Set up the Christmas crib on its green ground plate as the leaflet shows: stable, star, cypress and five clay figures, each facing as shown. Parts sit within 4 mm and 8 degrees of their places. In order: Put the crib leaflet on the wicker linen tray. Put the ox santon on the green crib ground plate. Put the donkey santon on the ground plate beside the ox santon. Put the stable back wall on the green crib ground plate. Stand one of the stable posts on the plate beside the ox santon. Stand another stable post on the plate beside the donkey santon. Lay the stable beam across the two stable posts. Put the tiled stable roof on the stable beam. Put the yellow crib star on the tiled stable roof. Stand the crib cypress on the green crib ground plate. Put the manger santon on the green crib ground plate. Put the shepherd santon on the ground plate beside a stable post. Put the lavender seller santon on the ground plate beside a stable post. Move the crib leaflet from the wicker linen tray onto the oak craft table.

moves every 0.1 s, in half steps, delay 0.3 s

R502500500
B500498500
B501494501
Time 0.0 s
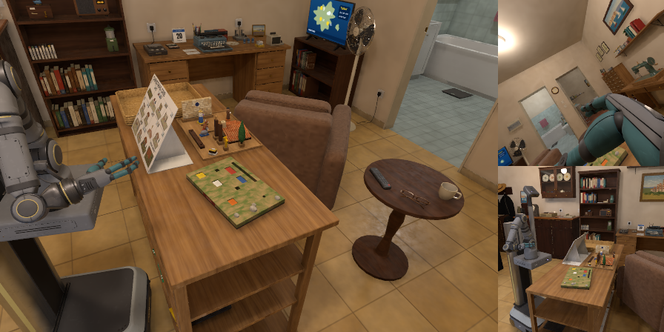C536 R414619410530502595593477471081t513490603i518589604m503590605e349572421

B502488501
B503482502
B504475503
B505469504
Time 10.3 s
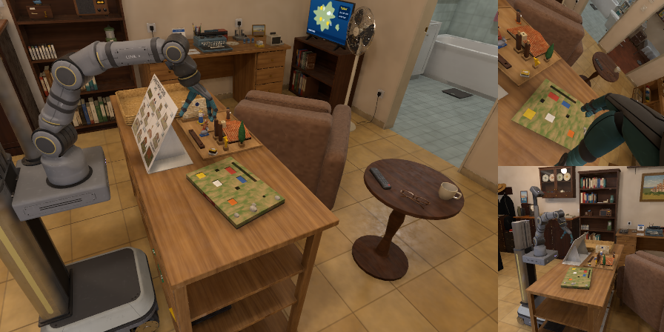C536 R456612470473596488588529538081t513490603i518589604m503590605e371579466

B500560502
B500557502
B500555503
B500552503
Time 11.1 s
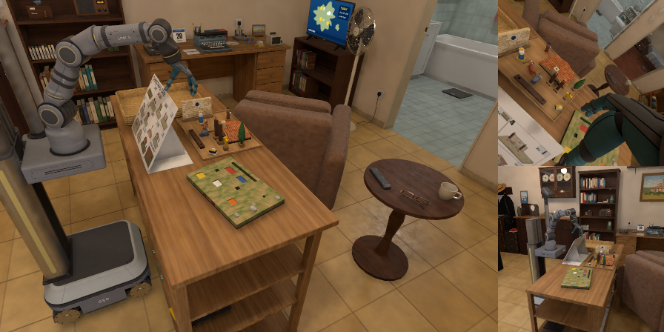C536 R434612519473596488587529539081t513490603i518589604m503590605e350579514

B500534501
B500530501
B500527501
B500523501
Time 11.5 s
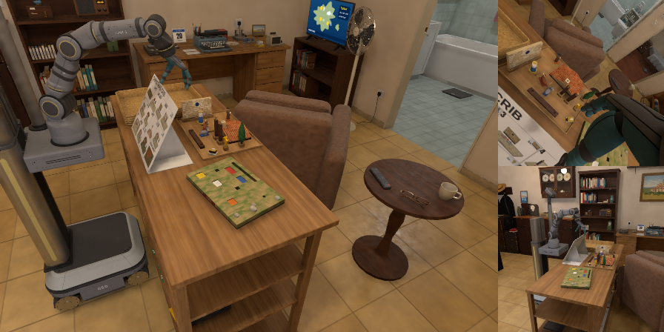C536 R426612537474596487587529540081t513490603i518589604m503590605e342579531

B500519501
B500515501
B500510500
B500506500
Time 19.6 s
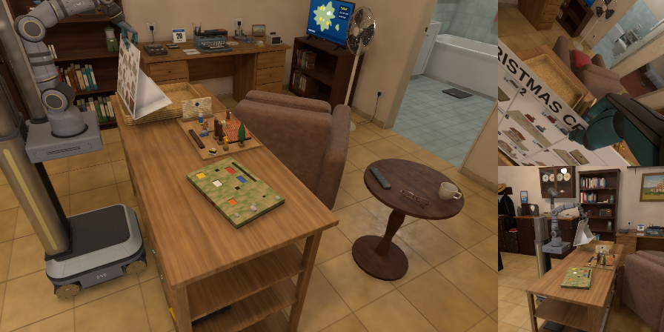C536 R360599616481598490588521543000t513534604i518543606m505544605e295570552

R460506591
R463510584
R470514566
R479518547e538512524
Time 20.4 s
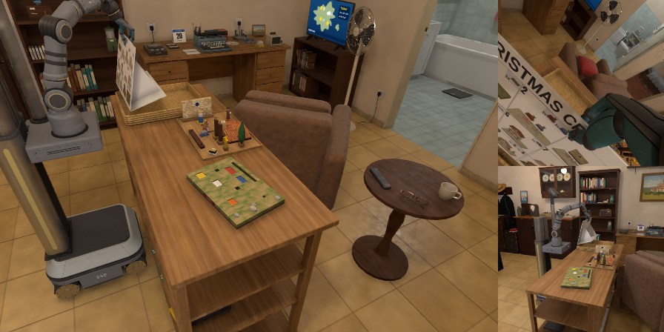C536 R348602643481598490588521543000t514534604i518543606m505544605e314572561

hold
hold
hold
hold
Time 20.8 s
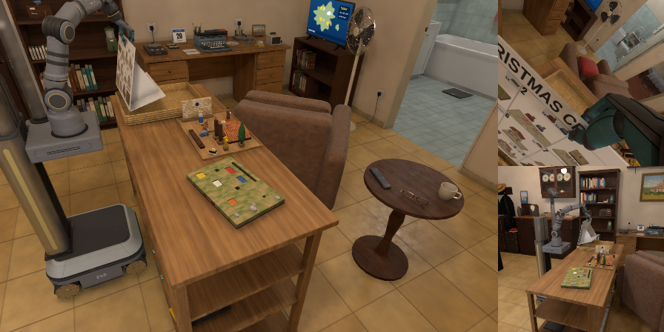C536 R347603645481598490588521543000t514534604i518543606m505543605e315573562

hold
R502498496
hold
hold
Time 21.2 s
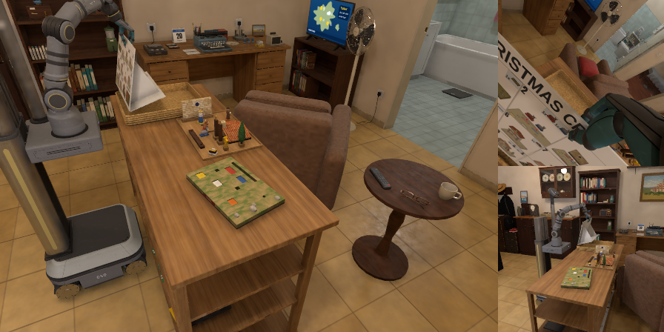C536 R347603645481598490588521543000t514534604i518543606m505544605e315573562

hold
hold
R502508498
R502520498
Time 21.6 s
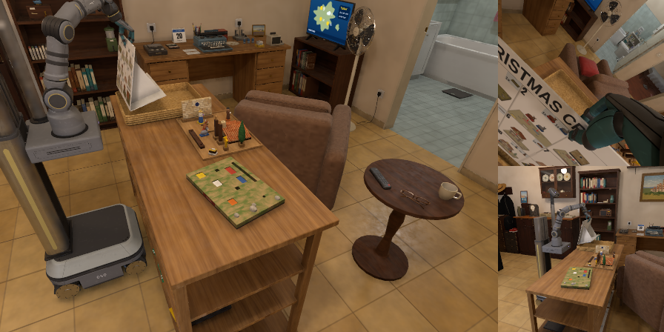C536 R347603644481598490588521543000t514534604i518543606m505543605e315573561

R506528494
R507530492502498502500
R516524495498498506500
R522520503495500512500
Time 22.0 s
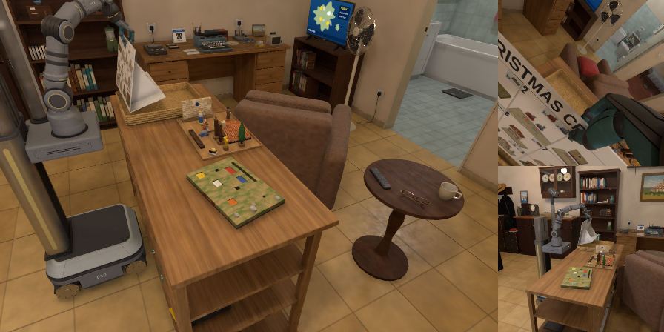C536 R347605644481598490588521543000t514534604i518543606m505544605e315572561

R524514507495500512500
R525512508495500510500
R533512514495500510500
R543516519493500512500
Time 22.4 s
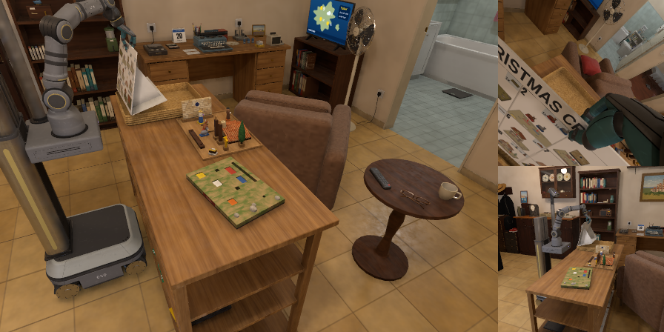C536 R349609644479597490587524544000t514534604i518543606m505543605e315572561

R552520525493500514500
R550522523493500514500
R543520519495500512500
R535518514495500510500
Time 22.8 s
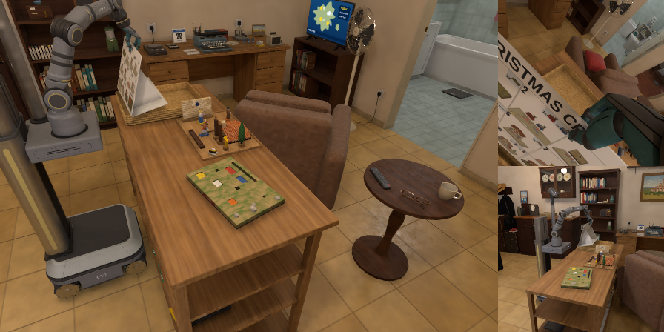C536 R353611646473595486585530543000t514534604i518543606m505543605e322576565

R527514510497500508500
R518512507
R510508503498500504500
hold
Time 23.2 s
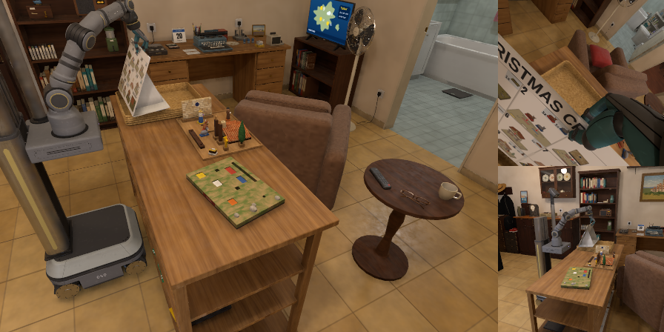C536 R360615649466592483583538542000t514534604i518543606m505544605e330581572

hold
hold
hold
R500500498t503517493i499488495m499493497
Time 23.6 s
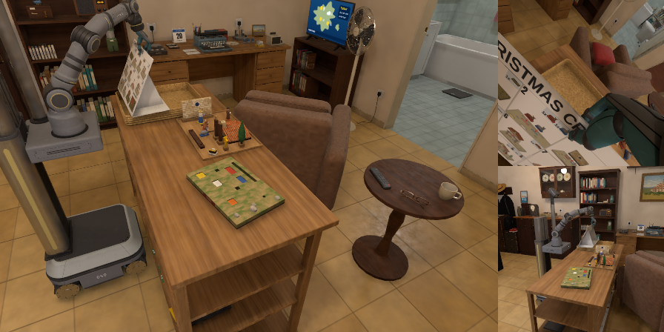C536 R362616650463591482581541541000t514534604i518543606m505544605e332584575

Rt500499500i500499500m500499500
Ri499501500m500501500
Rt499499500i497502500m501502500
Rt499499499i499504500m501502499
Rt500499500i500504500m501503500
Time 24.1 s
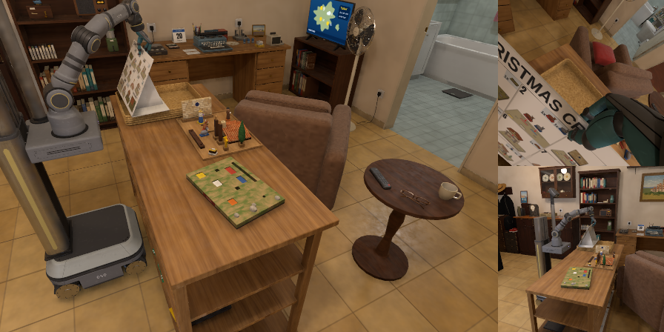C536 R362616650463591482581541541000t515532605i522543606m505544606e332584575

Rt499493499i500512499m500508500
Rt499487500i500519498m499513500
Rt499486500i499523495m498513500
Ri499514498m498511500
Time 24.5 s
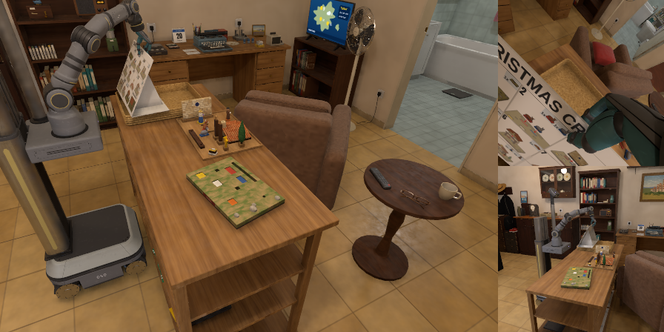C536 R362616650463591482581541541004t514530604i518545606m506547605e332584575

Ri499504501
Ri500498502
Ri500497501
hold
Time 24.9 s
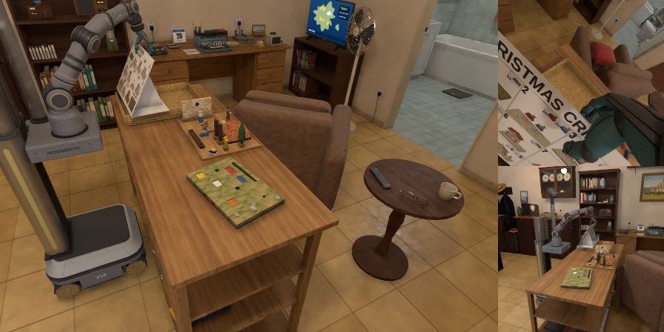C536 R362616650463591482581541541036t513516604i518567603m504562605e332584575

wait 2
R512488493
R523474487502498498500
R536454474502490496500
R546440459504482494500t500497500i500503500m500503500
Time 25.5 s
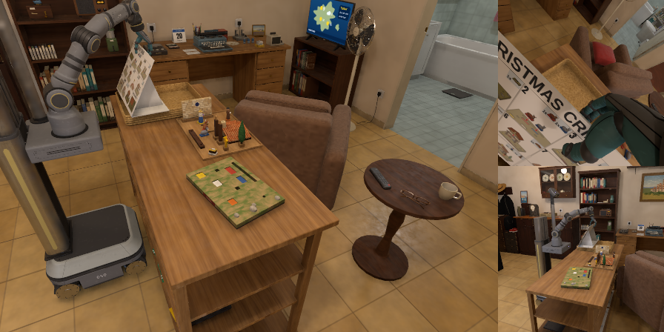C536 R362616650463591482581541541037t512515604i518564605m504564605e332584575

R553428443505472492500t500492500i500509500m500509500
R558426428507464490500t500491500
R566436426509458487500m500506500
R576456431509456487500
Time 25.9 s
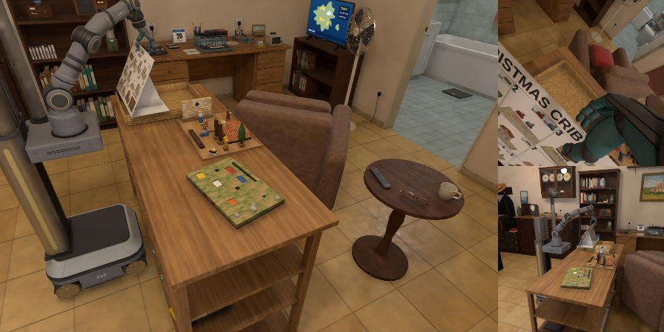C536 R367611647466592481580539545038t512514604i518564605m504564605e333584574

R589494452509456487500e534508464
R599530478511456489500
R596554498511458489500
R583562509511462491500
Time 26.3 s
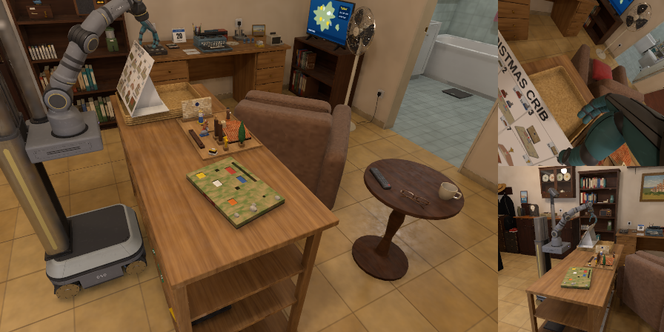C536 R377601637475595479571532562054t512506604i518573605m504573605e334582568

R565558514510468493500
R549550513508476494500
R533534510506484496500
hold
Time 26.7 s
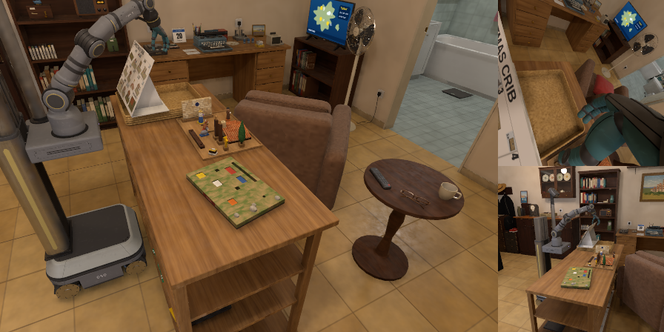C536 R391607634486597480556525579055t512505604i518573605m504573605e341586565

hold
hold
hold
hold
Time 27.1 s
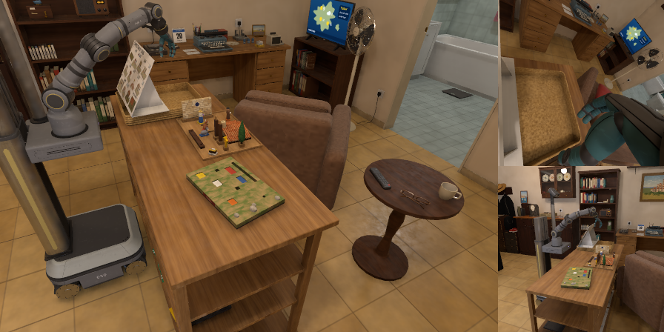C536 R398613636490598482547520586055t512505604i518573605m504573605e345589565

B500494500
B501482500
B501468501
B501457501
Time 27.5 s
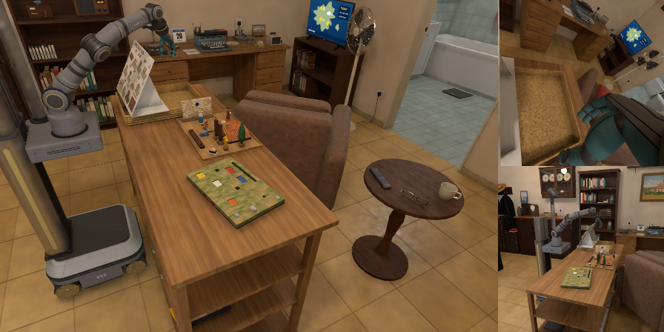C536 R398614636490598482547520586055t512505604i518573605m504573605e345589565

B502448501
B502442501
B502438501
B502437501
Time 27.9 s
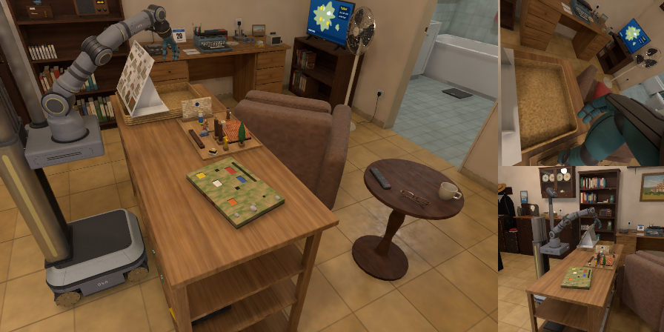C536 R405614623490598482547520586055t512505604i518573605m504573605e351589554

B503439501
B502444500
B502452500
B501462501
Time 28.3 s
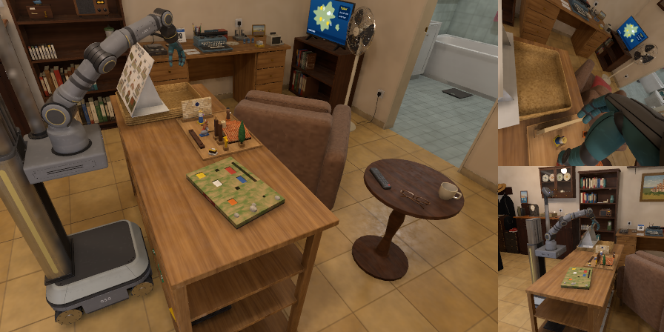C536 R417614600490598482547520586055t512505604i518573605m504573605e363589531

B501474501
B501487500
B504497500
B510500500
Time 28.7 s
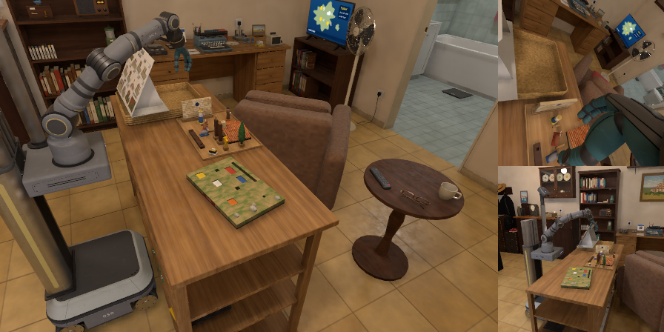C536 R426614583490598483547520586055t512505604i518573605m504573605e373589513

B514500500
B510500500
R502500498
hold
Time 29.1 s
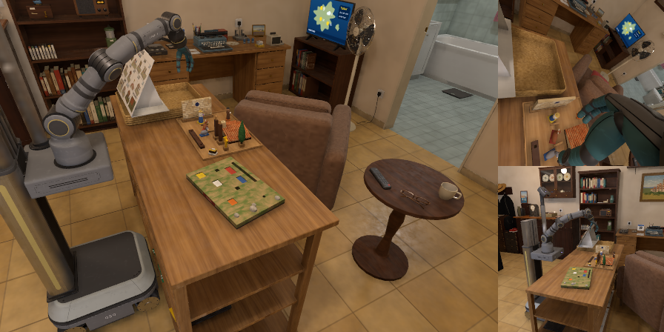C536 R429614583491598482547520586055t512505604i518573605m504573605e376589511

hold
hold
R510512501502498500500
R516524505502494500500
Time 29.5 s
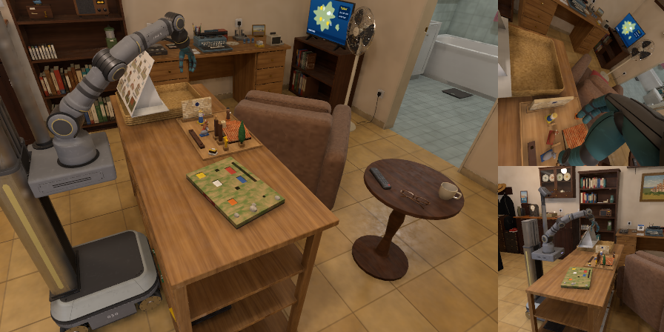C536 R431614584490598482547520586055t512505604i518573605m504573605e378589512

R529546508504488498500
R535566510506482498500
R541588510508474496500
R543606507510468495500
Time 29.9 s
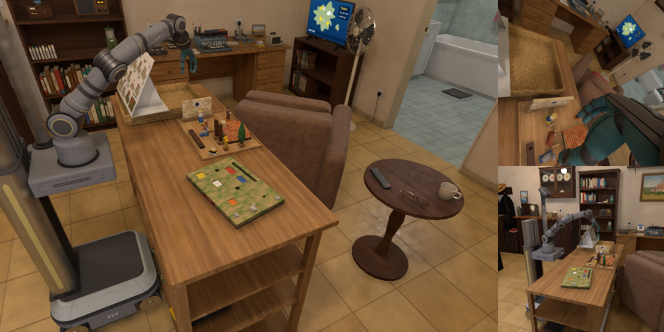C536 R432616584491598483545519587055t512505604i518573605m504573605e379590512

R544616505512464495500
R542622505514462497500
R538624506516460497500
R532626504516462497500
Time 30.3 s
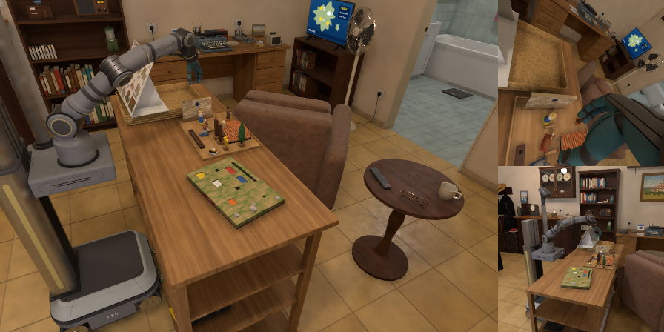C536 R439630586495599486533515593055t512505604i518573605m504573605e384594510

R526624502514464497500
R520618501514466499500e537576488
R514604499510472499500e532572492
R510590499508478500500e524562495
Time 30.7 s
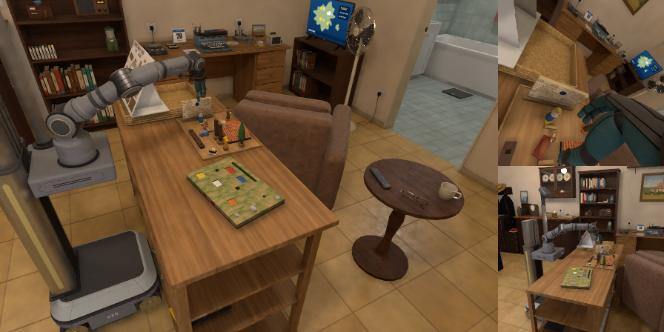C536 R445650587499600493512507599055t512505604i518573605m504573605e391603508

R506570500506484500500
R502552498504488500500
R502532498
R500516498502496500500
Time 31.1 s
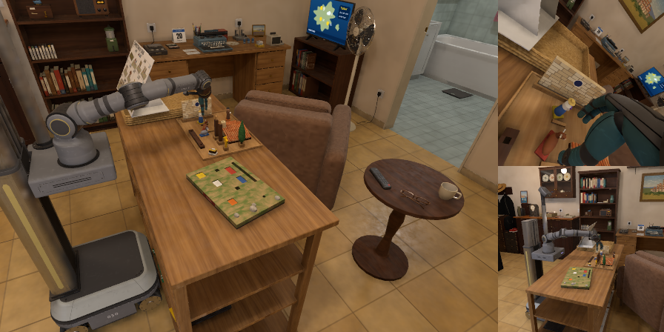C536 R447666588500600498497502600055t512505604i518573605m504573605e396614506

hold
hold
hold
R502510500500506500500
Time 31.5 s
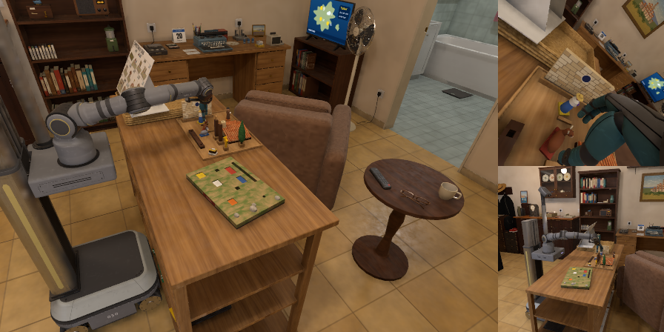C536 R447672588500600500493500600055t512505604i518573605m504573605e397619506

R502524502500508500500
R502538502500508500500
R500546502
R500548500
R500544498
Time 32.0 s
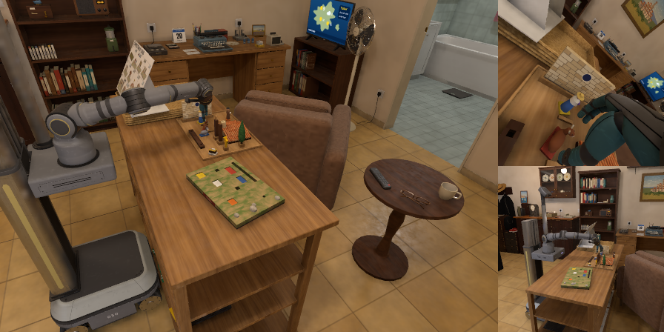C536 R448673588500600500495500600055t512505604i518573605m504573605e398619506

R500536498
R500530500
R500522500
R500516500
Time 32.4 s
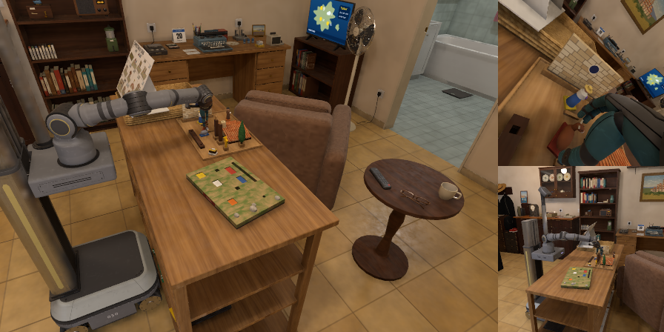C536 R448680588500600500497500600055t512505604i518573605m504573605e398622506

hold
hold
hold
Rt500504500i500496500m500497500
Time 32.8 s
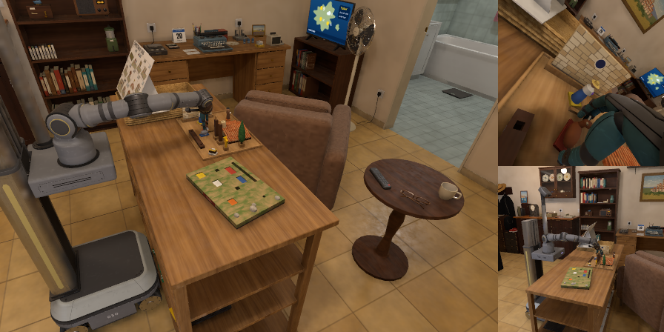C536 R448685588500600500497500600055t512505604i518573605m504573605e399623506

Rt500506500i500494500m500495500
Rm500495500
Rt500505500i500495500m500495500
Rt500504500i500495500m500495500
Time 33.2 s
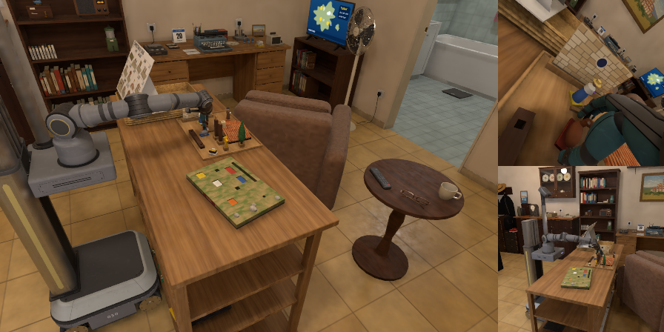C536 R448685588500600500497500600052t512507604i518571605m504572605e399624506

Rt500504500m500495500
Rt500499500i500501500m500495500
Rt500502500i500499500m500499500
Rt501504499i500497500
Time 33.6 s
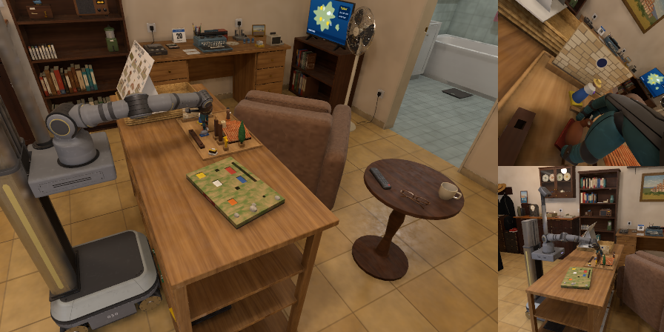C536 R448685588500600500497500600041t512512605i518566605m504565606e399624506

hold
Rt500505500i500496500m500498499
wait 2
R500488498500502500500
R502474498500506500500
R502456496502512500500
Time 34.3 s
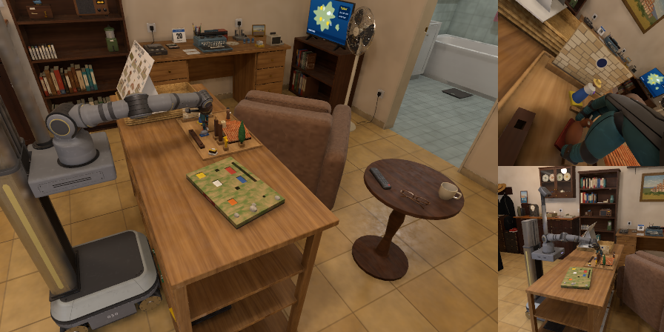C536 R448685588500600500497500600040t513512605i518565605m503564605e399624506

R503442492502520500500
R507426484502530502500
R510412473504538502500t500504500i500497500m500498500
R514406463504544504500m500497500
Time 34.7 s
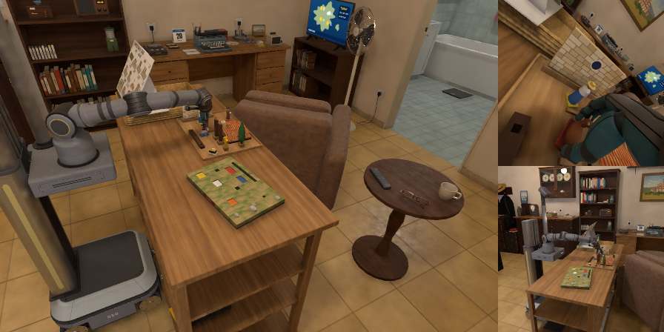C536 R448681588500600500501500600038t513513605i518564605m503564605e398621505

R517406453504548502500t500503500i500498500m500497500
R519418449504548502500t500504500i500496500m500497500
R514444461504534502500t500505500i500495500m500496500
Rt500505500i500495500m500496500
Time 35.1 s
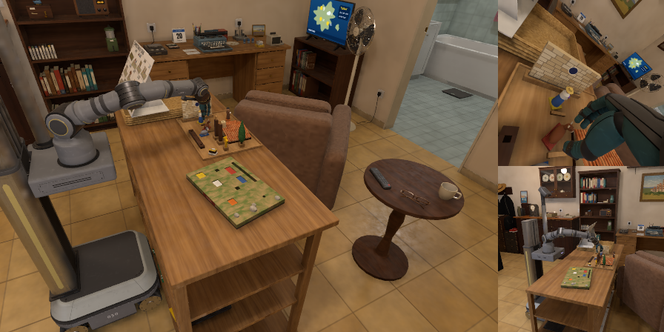C536 R449668584499600502521498598030t513518605i518560605m503561605e396611500

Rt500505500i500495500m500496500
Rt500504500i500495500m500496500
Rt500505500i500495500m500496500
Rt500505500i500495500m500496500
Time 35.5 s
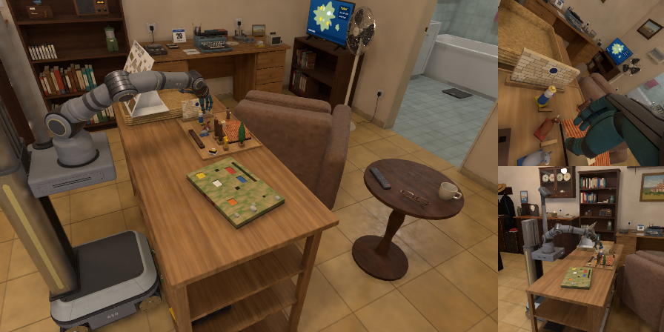C536 R451659578499600504538496592020t513523605i518555605m504556605e391601495

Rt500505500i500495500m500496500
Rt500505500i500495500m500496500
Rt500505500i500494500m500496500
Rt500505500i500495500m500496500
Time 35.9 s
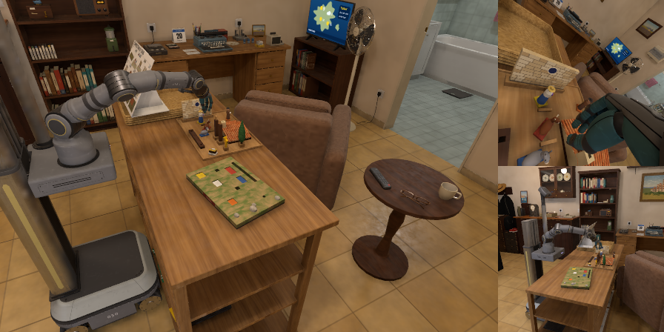C536 R451659578499600504538496592009t513529605i518549605m504552605e391601495

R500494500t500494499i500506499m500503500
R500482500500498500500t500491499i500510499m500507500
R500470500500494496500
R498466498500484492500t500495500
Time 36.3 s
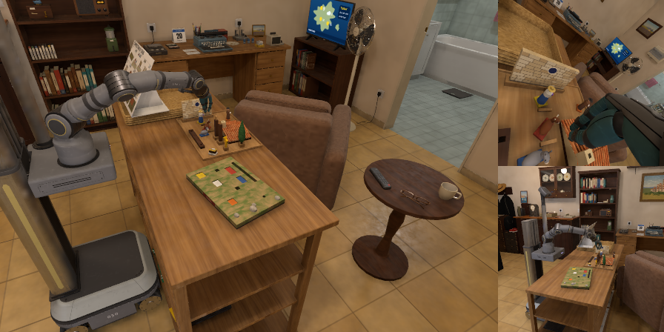C536 R451659578499600504538496592000t513534605i518544606m504547605e391601495

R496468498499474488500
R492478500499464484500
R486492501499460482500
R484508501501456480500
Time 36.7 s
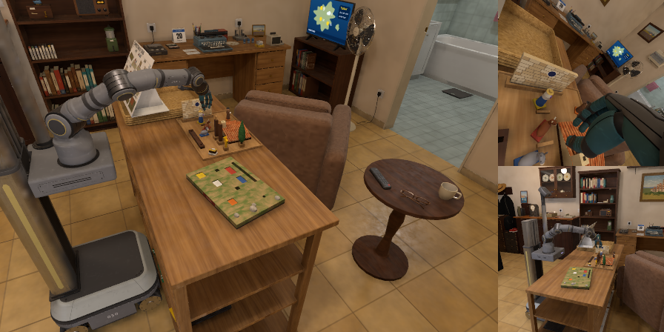C536 R451655578501600504534496594016t513525604i518554605m504554605e391600495

R484518499501456480500t500495500i500505500m500505500
R484524501501454480500t500489500i500511500m500510500
R484526501503456480500m500510500
R484528501503454480500i500507500
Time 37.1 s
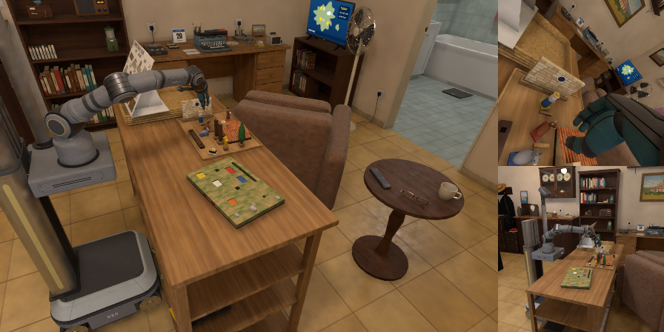C536 R449654578510599505512494599018t513524604i518554605m504555605e391602493

R484526499505454480500m500503500
R486528499505454480500
R486526499505456480500
R486526499505456480500
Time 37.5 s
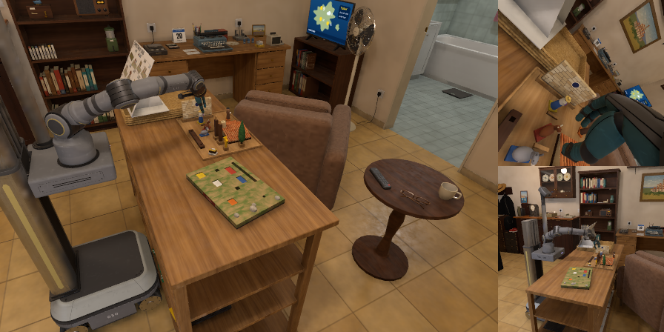C536 R447658579519598510487493599038t513514604i518565605m503565605e393606490

R486528499505456480500
R488528499507454480500
R488530499507454480500
R492530500509454481500
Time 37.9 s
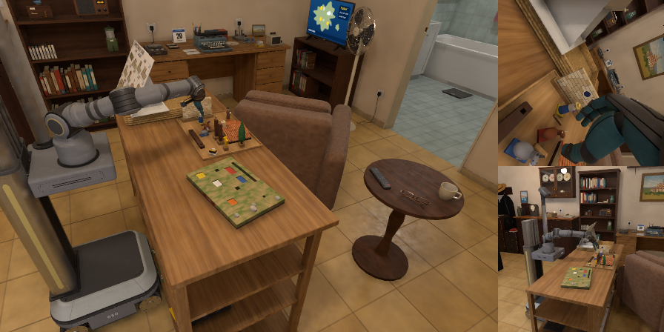C536 R445662579527595518462493592039t513514604i518566605m503566605e396611487

R494532502509456481500
R498532504509458483500
R502530506509460483500
R504528508507464486500
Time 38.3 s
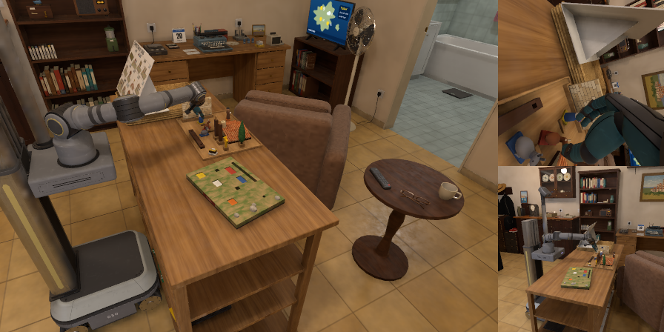C536 R444667579531590529440496580039t513514604i518566605m503566605e398617486

R504524508507470488500
R504520508505476490500
R504514504504482494500
R504508502502490496500
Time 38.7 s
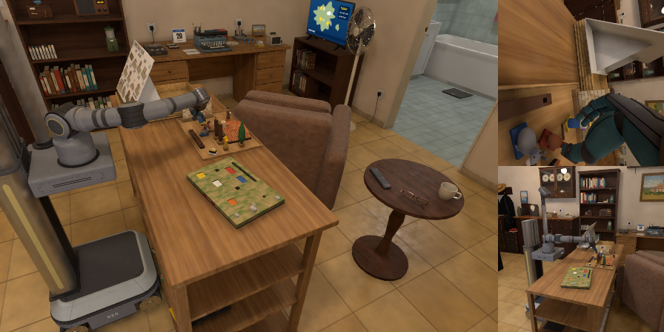C536 R444672581532586540424498565039t513514604i518566605m503566605e399624488

hold
hold
R500500500
hold
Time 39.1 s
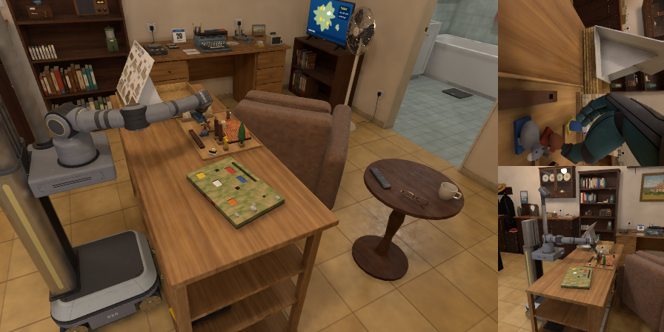C536 R445674582531584545418500557039t513514604i518566605m503566605e400627491

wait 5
R504508506
R509520513
R513532519
R515538523
R515540521
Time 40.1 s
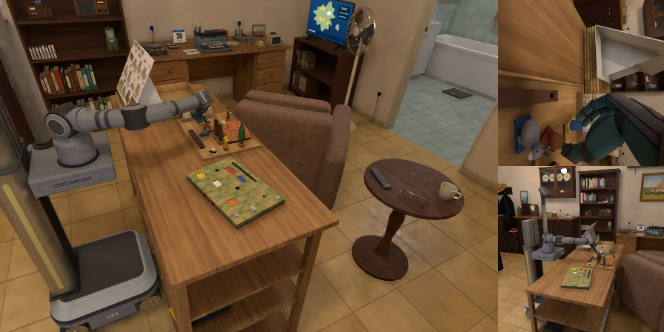C536 R445675582531584545418500557039t513514604i518566605m503566605e400628491

R515538519
R513532515
R511526513
R507518510
